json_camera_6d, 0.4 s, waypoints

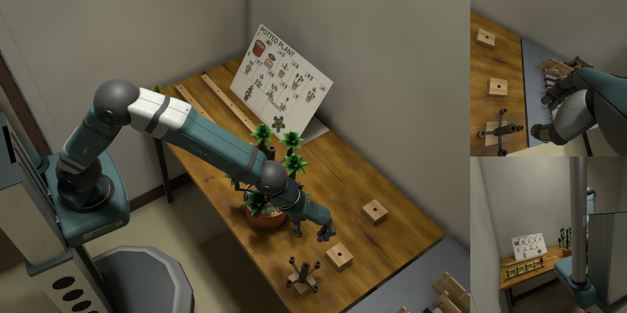R 188 196 1077, -1 72 69, 99 9 -7, 36, tips 15 21 124, 23 73 125, 6 72 125. Base. Camera 1976, 0 -64 -77
{"arm": {"position": [0.188, 0.196, 1.077], "rotation": [0.111, -0.686, 0.719, 0.994, 0.087, -0.070], "gripper": 0.036, "thumb": [0.015, 0.021, 0.124], "index": [0.023, 0.073, 0.125], "middle": [0.006, 0.072, 0.125]}, "base": [0.000, 0.000, 0.000]}

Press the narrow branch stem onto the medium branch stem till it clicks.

{"arm": {"position": [0.194, 0.281, 1.151], "rotation": [0.123, -0.677, 0.726, 0.992, 0.097, -0.079], "gripper": 0.036, "thumb": [0.015, 0.021, 0.124], "index": [0.023, 0.073, 0.125], "middle": [0.006, 0.073, 0.125]}, "base": [0.000, 0.000, 0.000]}
